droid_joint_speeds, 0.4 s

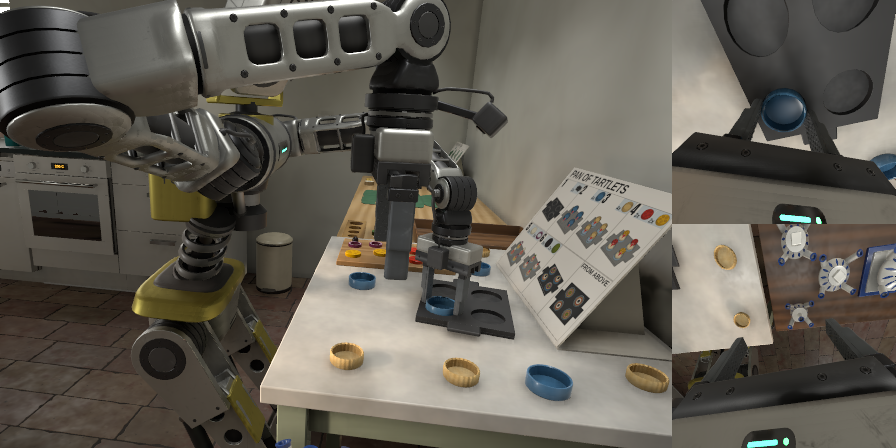R joints 36 108 -15 120 -65 102 -156, 276 -408 231, 0 0 -100, 0 -100 0, 110. L joints 101 -7 -115 74 -71 68 -60, 430 -85 27, 0 0 -100, 70 -71 0, 59. Torso joints 377. Base. Camera 219 -833 362, 0 97 -25, 100 1 5

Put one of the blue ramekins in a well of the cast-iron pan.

[0.00, 0.00, 0.00, 0.00, 0.00, 0.00, 0.00, 0.00, 0.00, 0.00, 0.00, 0.00, 0.00, 0.00, 0.00, 0.33, 0.000, 0.000, 0.000, 0.000]
